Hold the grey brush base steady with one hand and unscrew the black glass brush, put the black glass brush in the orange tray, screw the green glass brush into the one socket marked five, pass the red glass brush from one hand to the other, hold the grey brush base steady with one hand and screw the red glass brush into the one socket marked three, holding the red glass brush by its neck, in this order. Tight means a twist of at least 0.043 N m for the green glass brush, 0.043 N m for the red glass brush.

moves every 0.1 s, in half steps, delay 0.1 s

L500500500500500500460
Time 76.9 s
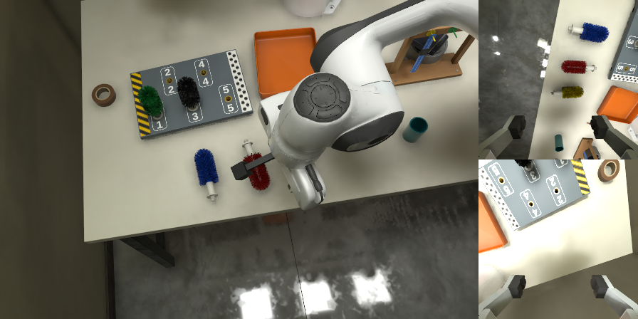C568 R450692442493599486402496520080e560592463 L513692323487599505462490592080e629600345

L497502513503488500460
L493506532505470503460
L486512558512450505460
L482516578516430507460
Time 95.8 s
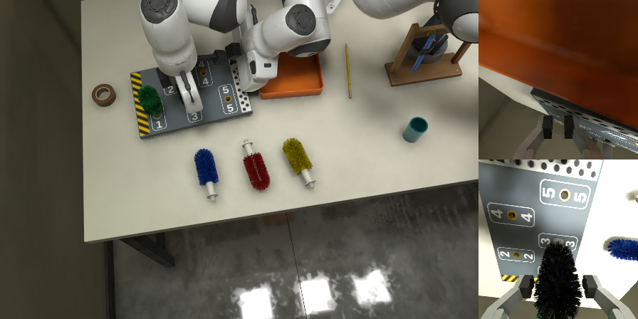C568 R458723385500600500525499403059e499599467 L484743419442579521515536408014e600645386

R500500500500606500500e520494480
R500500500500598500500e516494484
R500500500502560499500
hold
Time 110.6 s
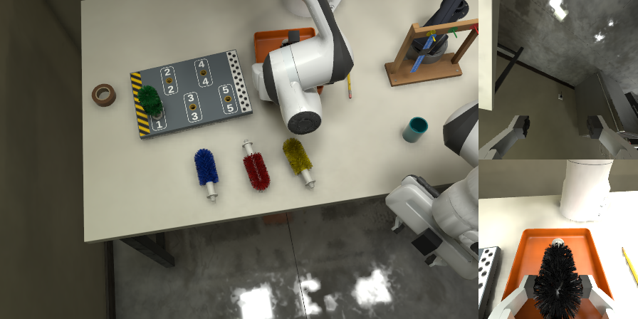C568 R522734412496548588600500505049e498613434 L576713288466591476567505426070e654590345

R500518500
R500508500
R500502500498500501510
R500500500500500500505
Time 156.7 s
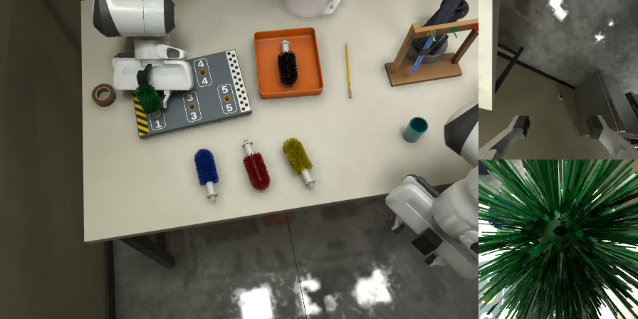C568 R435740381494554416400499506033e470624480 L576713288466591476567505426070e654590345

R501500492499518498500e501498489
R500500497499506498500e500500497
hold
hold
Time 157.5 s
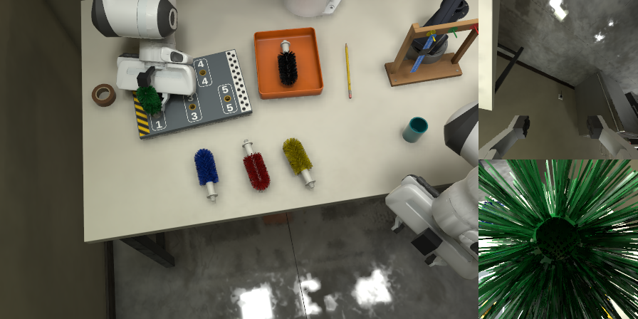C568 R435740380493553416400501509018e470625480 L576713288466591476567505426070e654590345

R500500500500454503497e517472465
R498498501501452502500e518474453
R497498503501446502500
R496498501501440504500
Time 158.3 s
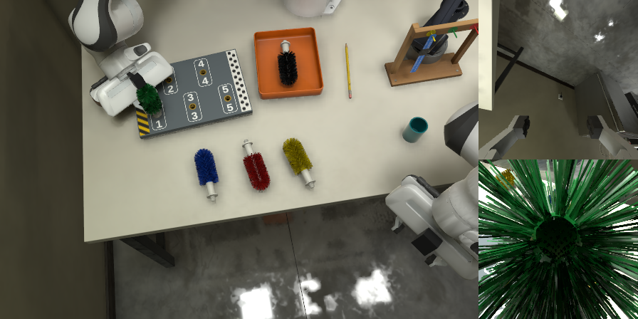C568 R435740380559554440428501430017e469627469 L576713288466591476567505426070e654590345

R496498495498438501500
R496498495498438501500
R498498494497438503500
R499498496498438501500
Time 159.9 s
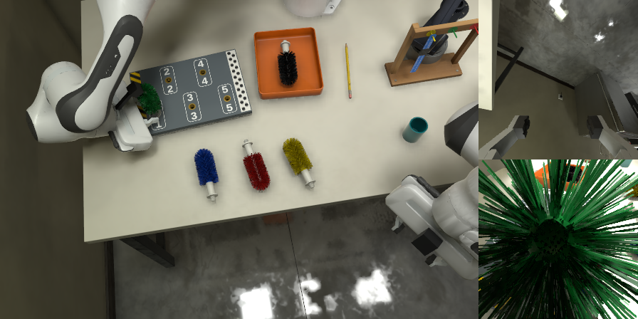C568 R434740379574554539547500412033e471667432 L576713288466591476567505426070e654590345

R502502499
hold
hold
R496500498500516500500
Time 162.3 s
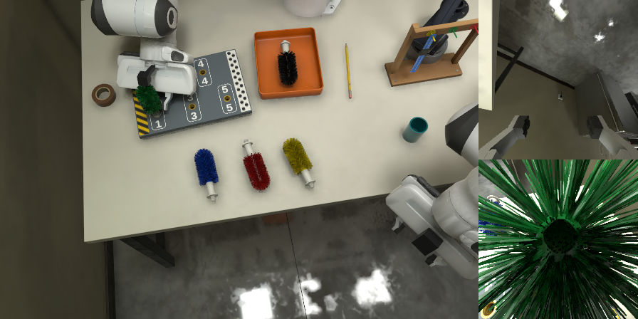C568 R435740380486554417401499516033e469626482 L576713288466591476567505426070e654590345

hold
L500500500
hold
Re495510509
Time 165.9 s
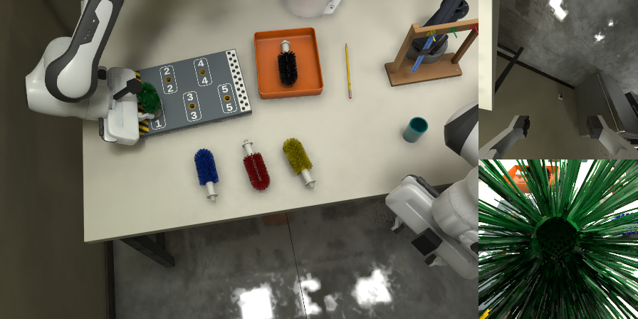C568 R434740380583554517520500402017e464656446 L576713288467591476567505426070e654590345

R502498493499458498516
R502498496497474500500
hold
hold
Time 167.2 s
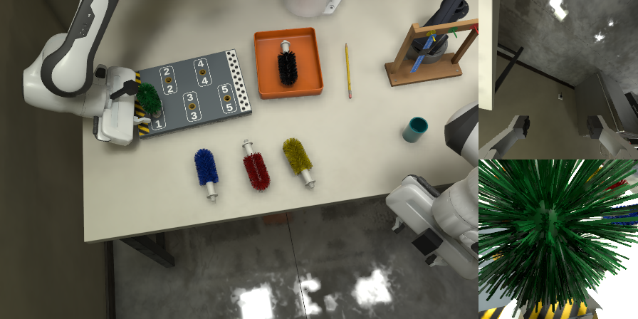C568 R432740379584554499499501400033e463654451 L576713288466591476567505426070e654590345

R502498509498578501500
R502498506498578501500e519422578
R504500507498578501500e522434570
R504498507498576501500e524442560
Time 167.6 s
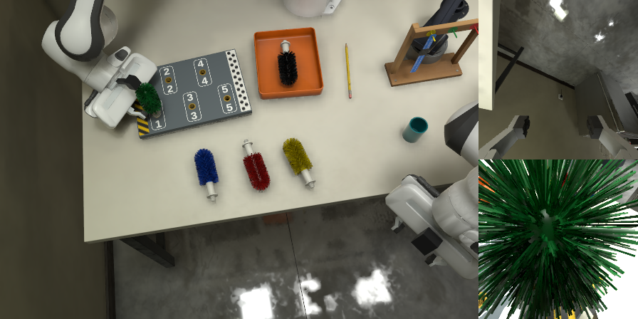C568 R433739380570553453444501417033e464636469 L576713288466591476567505426070e654590345

R507498505500576500500e524454550
R507500505500576500500e517472551
R507502505501572502500e505496553
R505502503503554500500
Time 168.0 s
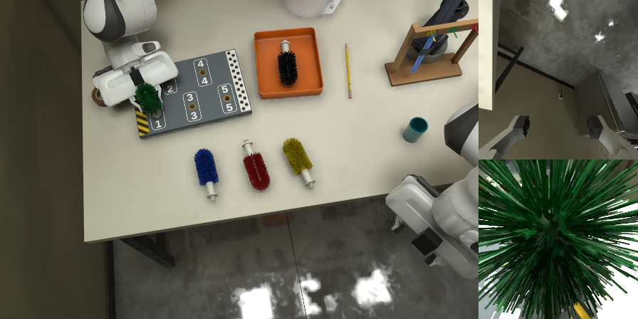C568 R434739381533553422408500461033e469627481 L576713288466591476567505426070e654590345

R506502500502536499500
R502502496500528500500
R502502496500526500500
R502500496500526500500e480554532
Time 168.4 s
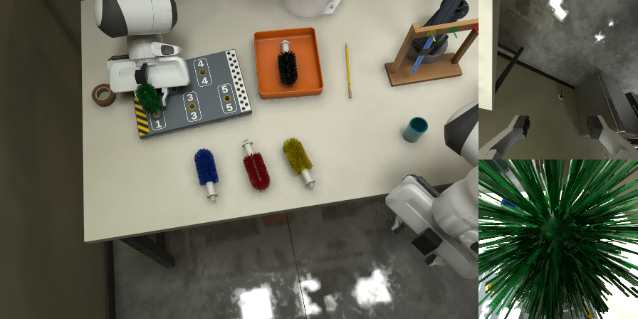C568 R434740382505554416400500494033e467632491 L576713288466591476567505426070e654590345

R505502496499524498500e490526503
R506502492499522498500e502484472
R502500490500520500480e509464458
R498500494e506478476
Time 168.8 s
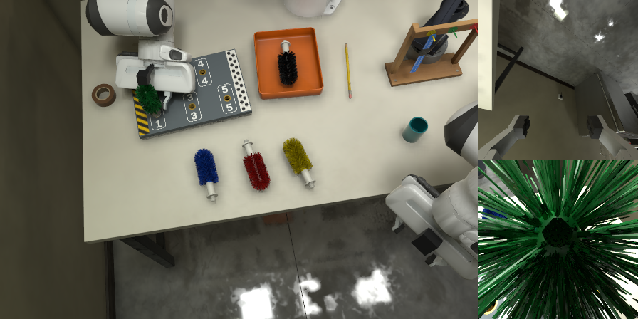C568 R435740381489554416401500513033e465636491 L576713288466591476567505426070e654590345

Re500496494
R499500498500500500500
hold
R500498497500500500493
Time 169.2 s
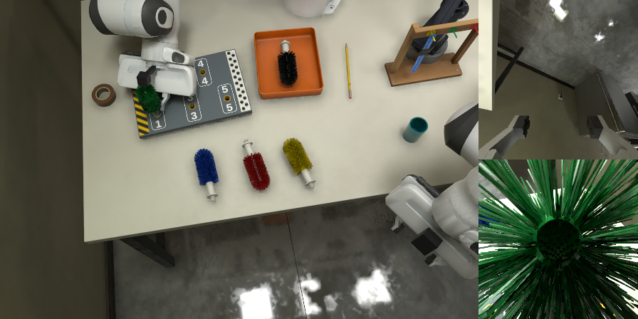C568 R435740381484554417402500518018e466633488 L576713288466591476567505426070e654590345

hold
hold
hold
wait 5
Re505486488
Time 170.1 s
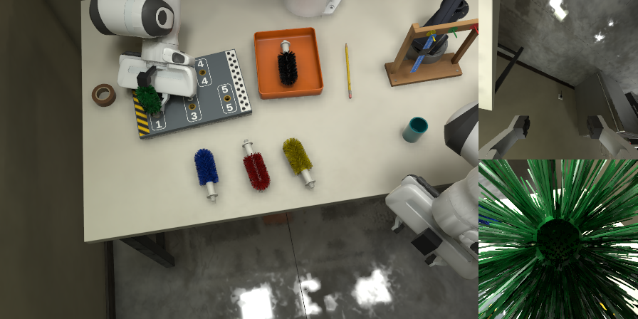C568 R435740380485554417402500518017e466633488 L576713288466591476567505426070e654590345

Re514468473
Re519460461
R500498500500498500500e522460461
R501496502502484499500e515474480
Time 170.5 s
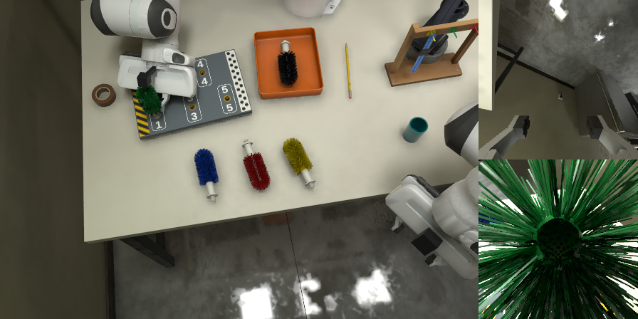C568 R435740380484553417402500518017e468628483 L576713288466591476567505426070e654590345

R501492502502468499500e505492503
R500496503501460502500e509488495
R498498501501456502500e517474465
R498496501501450502500e518474453
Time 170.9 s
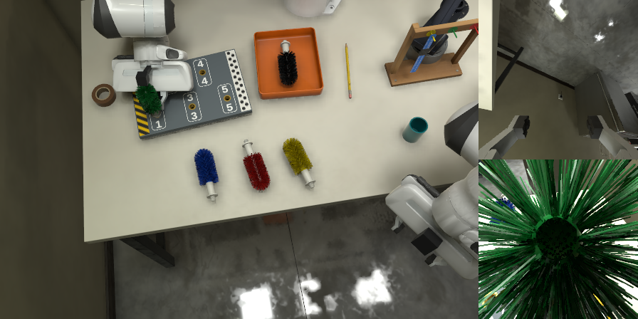C568 R435739380503553415400500497017e470624480 L576713288466591476567505426070e654590345

R495498504501444502500
R497498503501440502500
R497498500500438500500
R496498498498438501500
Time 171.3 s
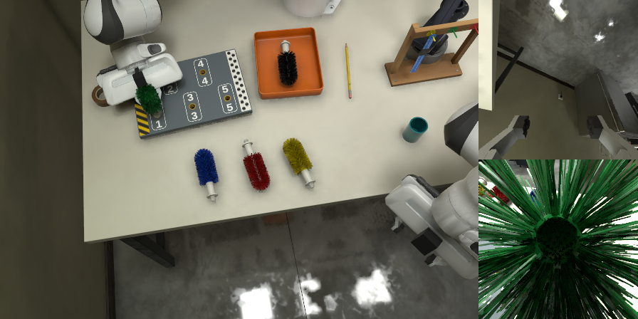C568 R435739380538553424410501455017e471623472 L576713288466591476567505426070e654590345

R497498497500438503500
R497498497500440503500
R497500497500438500500
R497502497499436498500
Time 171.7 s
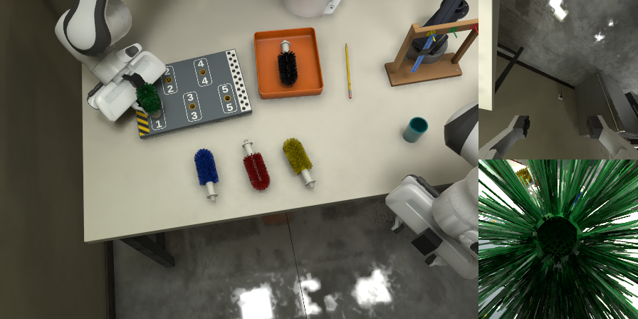C568 R435739380568554450441500419017e468631465 L576713288466591476567505426070e654590345

R499502496499436498500
R499500496500438500500
R500500494500436500500
R500500494499436498500
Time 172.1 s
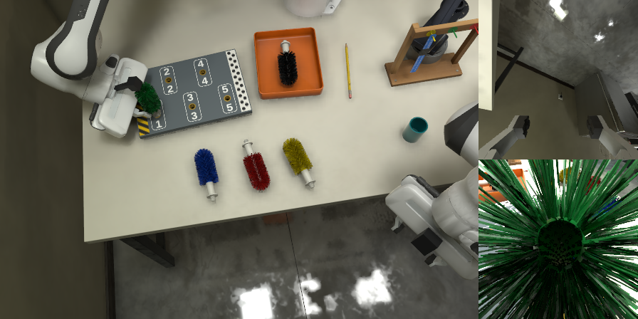C568 R434739380583554488485500401017e465645453 L576713288467591476567505426070e654590345

R503502495499436498500
R503502495500440497500
R505500493500450497500
R505502496502466499500
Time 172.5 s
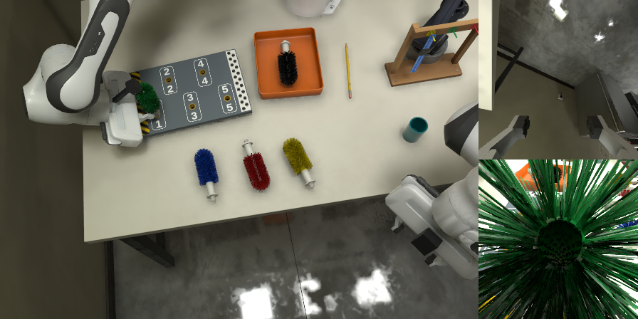C568 R434739380580554526531500405017e468660438 L576713288467591476567505426070e654590345

R502498499500484500500
hold
R500498497
R500500497499500498500
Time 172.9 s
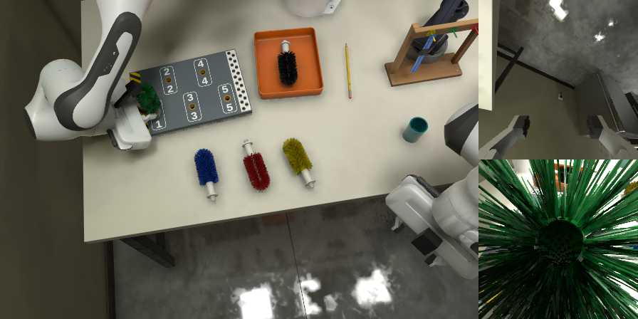C568 R434738380575554539546501411017e471666433 L576713288466591476567505426070e654590345

hold
hold
R502500499
hold
R503492500500498500500
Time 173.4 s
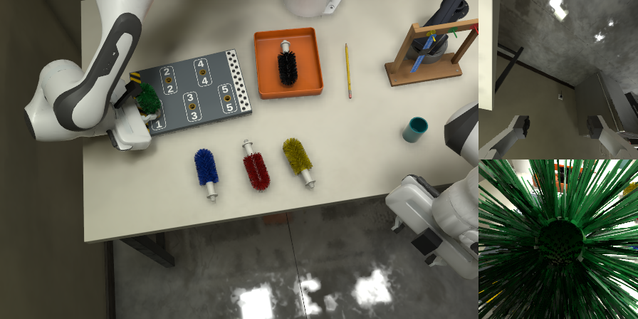C568 R434738379575554539546500411017e471666432 L576713288466591476567505426070e654590345

R507474502500494500500
R519464505500482500500
R542474512498464501500
R564490517500448500500e520416499
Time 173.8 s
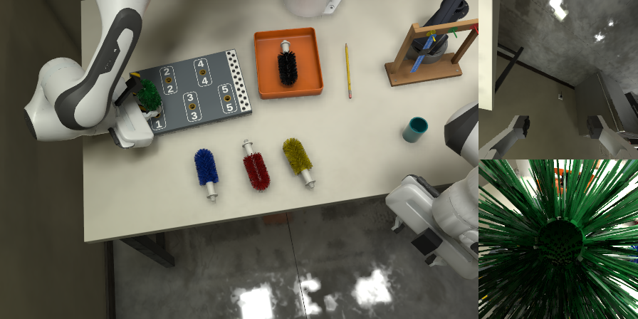C568 R436734380573553543551500414017e471660433 L576713288466591476567505426070e654590345

R569496517501442502500e524420498
R568496516500440503500
R567496514498442501500
R567498514498442501500
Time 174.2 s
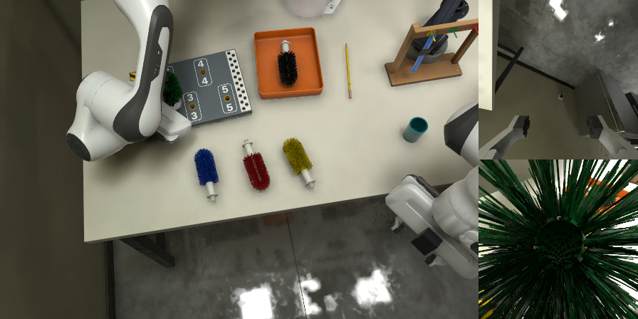C568 R451732384548553569582500443017e477643432 L576713288466591476567505426070e654590345

R567500517498442501500
R570502515498442501500
R567504514500442500500e534452500
R566506513500442500500e533458501
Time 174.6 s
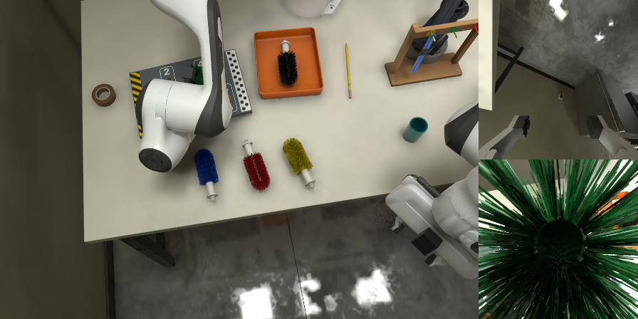C568 R466733387513554583599500484017e485629431 L576713288466591476567505426070e654590345

R566506513498444501500
R559510511498452501500
R534520506499472498500
R513524503
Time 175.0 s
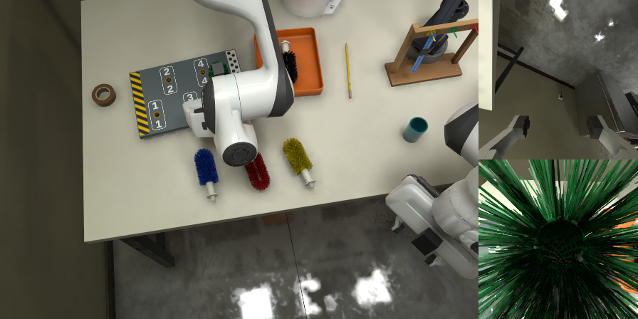C568 R480734390477554581596501526017e493621431 L576713288466591476567505426070e654590345

R501514502500500500500
hold
hold
hold
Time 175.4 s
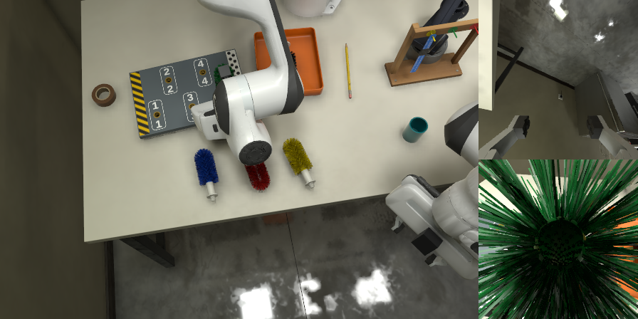C568 R481738390474554580595500531017e493622429 L576713288466591476567505426070e654590345

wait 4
R500504500
R500508500
R500508500
R499506498
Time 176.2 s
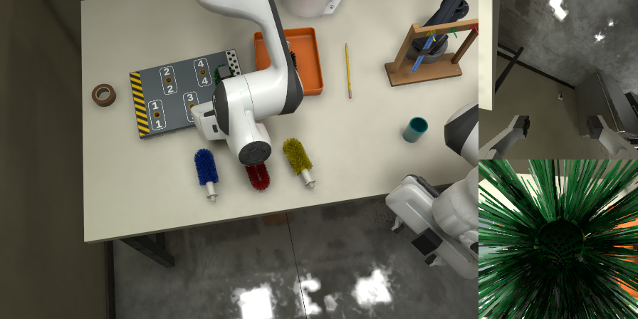C568 R481739390474554580595500530017e492623429 L576713288466591476567505426070e654590345

hold
R500500500
hold
hold
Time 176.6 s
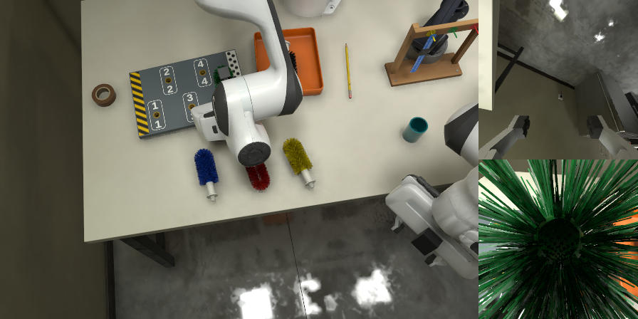C568 R481739390475554580595500530017e492623429 L576713288466591476567505426070e654590345

R500500500
hold
R500502500
R500504500
hold
R500502500
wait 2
R500502500499516498500
R500502500499534498500
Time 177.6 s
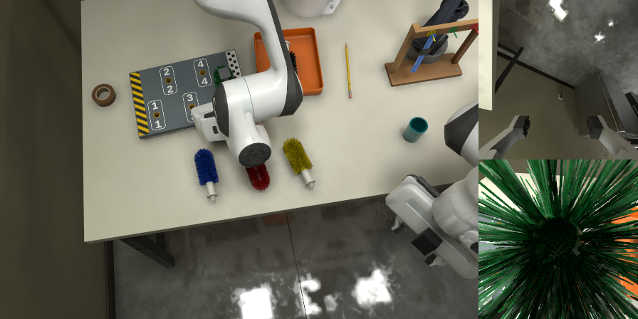C568 R481739390475554581596500529017e492623429 L576713288466591476567505426070e654590345

R500502500500544500500
R500502500500550500500
R497502500499554498500
R497502500499554498500
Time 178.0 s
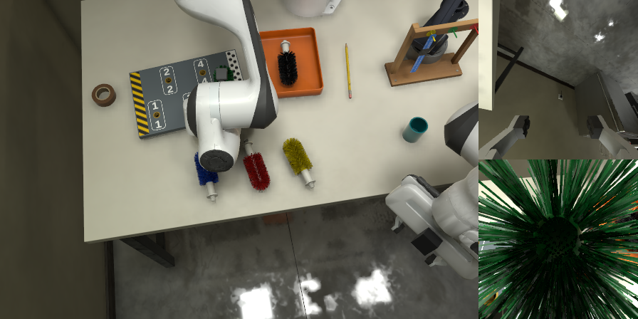C568 R481739390505554584600500494017e488627429 L576713288466591476567505426070e654590345

R497502500500552500500e470514523
R497502500500552500500
R498502501499554498500
R498502501499554498500
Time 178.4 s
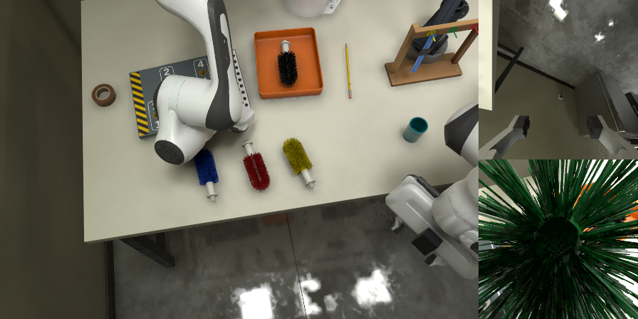C568 R481740390538554575589500455017e482630434 L576713288466591476567505426070e654590345

R498502501500554500500
R498502501500554500500
R497502503500554500500
R497502503500554500500
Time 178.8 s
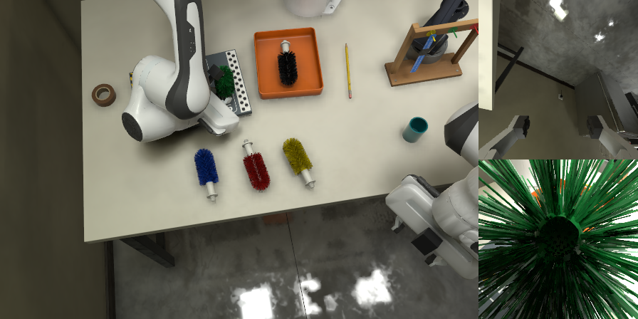C568 R481740390566553553563500423017e478629441 L576713288466591476567505426070e654590345

R497502503500554500500e486484548
R497502503500552500500
R497502503500552500500
R497502503500554500500
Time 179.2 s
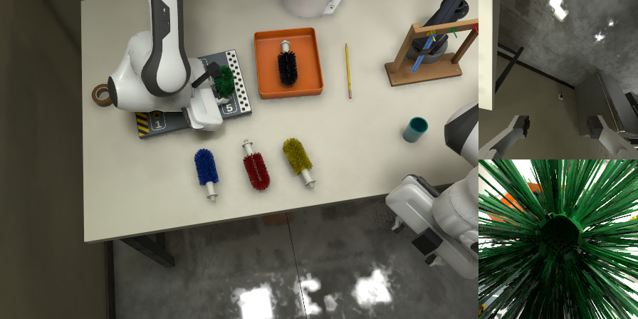C568 R480740391581553523528499404017e475625451 L576713288466591476567505426070e654590345

R498502504501554502500
R498502504501554502500
R498502504500554500500
R498502504500552500500
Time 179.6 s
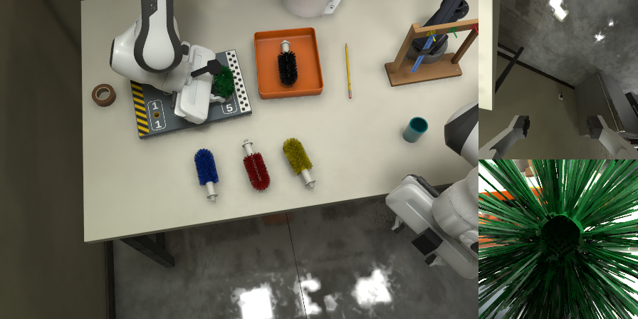C568 R480740391584553488486499401017e477619460 L576713288466591476567505426070e654590345

R498502504503552500500e511478538
R500502506503554500500
R500502506500554500500
R500502506502552499500
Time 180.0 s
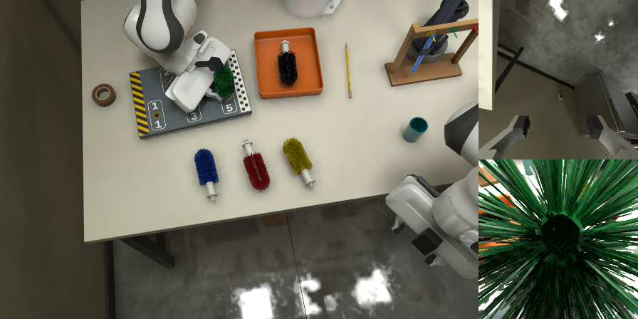C568 R480740391572553455447499415017e479614468 L576713288466591476567505426070e654590345

R501502504503552500500
R501502504503552500500
R501502504502552499500
R501502504502552499500
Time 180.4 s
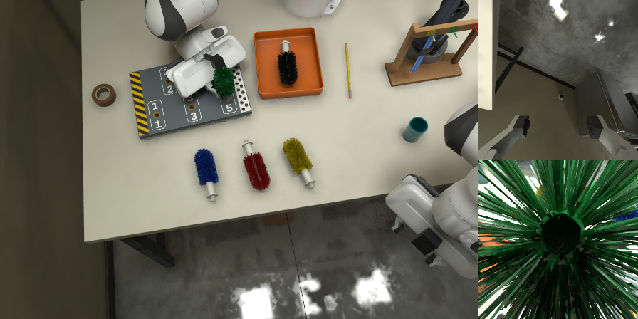C568 R481740391548553430418499443017e482610474 L576713288466591476567505426070e654590345

R501502504502552499500e498502525
R501502504503552497500e497502518
R501502504502552496500e502498506
R503502503502550496500e508492494
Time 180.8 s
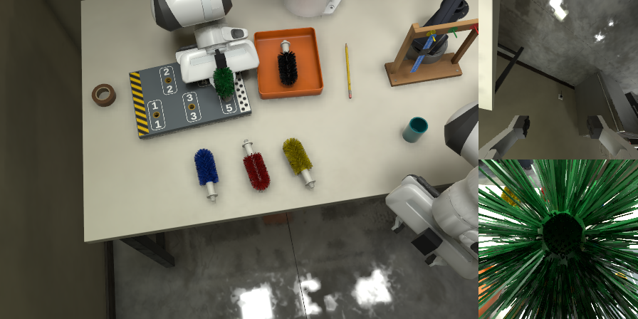C568 R481740391515553417402499481017e482610478 L576713288466591476567505426070e654590345

R503500503502542496500e509490489
R504500502500532497500
R503500500500518497500
hold
